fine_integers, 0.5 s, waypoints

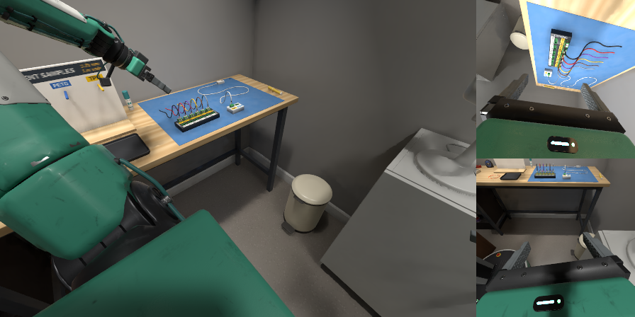R 580 -75 1002, -2 89 -46, 98 10 16, 110. L 331 774 1055, 65 2 -76, -3 100 0, 110. Camera 107 67 1308, 48 58 -66, 77 -64 0
57956,-7466,100214,-14076,-17226,-10339,11000,33093,77385,105546,-326,24350,131,11000

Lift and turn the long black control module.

57919,-7500,91073,-14077,-17221,-10354,11000,33047,77309,96402,-326,24353,132,11000
